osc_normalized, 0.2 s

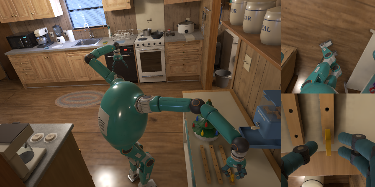R 189 -806 69, 0 0 -100, 77 -64 0, 28, tips 0 -24 145, 12 22 147, -12 22 147. L 237 524 270, 0 0 -100, 89 -46 0, 126, tips 0 75 145, 12 -74 147, -12 -74 147. Base. Camera -457 -1080 1000, 41 74 -53, 83 -55 -12

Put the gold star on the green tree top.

[0.003, 0.005, -0.040, 0.000, 0.000, 0.004, 0.68, 0.000, 0.014, 0.000, 0.000, -0.017, 0.000, 0.000, -0.017, 0.000, 0.000, 0.000, 0.000, 0.000, 0.000, 0.000, -1.00, 0.000, 0.000, 0.000, 0.000, 0.000, 0.000, 0.000, 0.000, 0.000, 0.000, 0.000, 0.000]
